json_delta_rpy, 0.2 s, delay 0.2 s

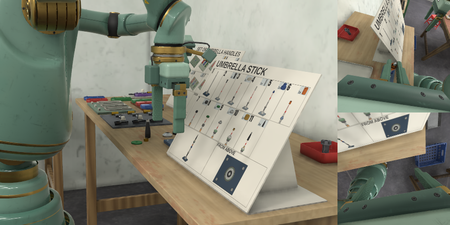R 291 -407 161, 0 0 -100, 0 -100 0, 110. L 472 -61 228, 0 -73 -68, -100 0 0, 15. Base. Camera -28 -1226 353, 36 91 -19, 93 -36 1

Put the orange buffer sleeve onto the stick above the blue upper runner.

{"left": {"position": {"x": -0.5, "y": 0.3, "z": -0.6}, "grip": 0.08}}
